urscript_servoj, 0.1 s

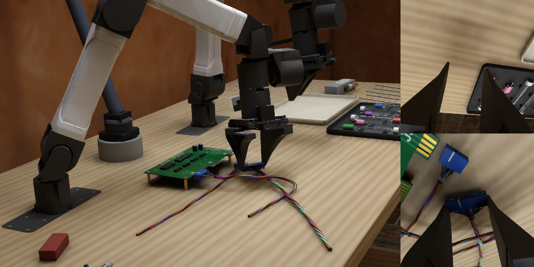R joints 44 28 90 62 101 87, 329 -22 26, 13 -14 -98, 68 73 -1, 47. L joints 12 4 102 67 94 8, 328 248 108, 12 5 -99, 6 100 6, 44. Camera 764 -1059 400, -45 85 -27, 89 45 -5
servoj([0.7720, 0.4930, 1.5658, 1.0858, 1.7591, 1.5183]) # right
rq_move(94) # right
servoj([0.2156, 0.0736, 1.7867, 1.1772, 1.6465, 0.1452]) # left
rq_move(107) # left

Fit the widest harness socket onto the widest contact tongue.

servoj([0.7720, 0.4306, 1.5492, 1.1049, 1.7494, 1.3642]) # right
rq_move(128) # right
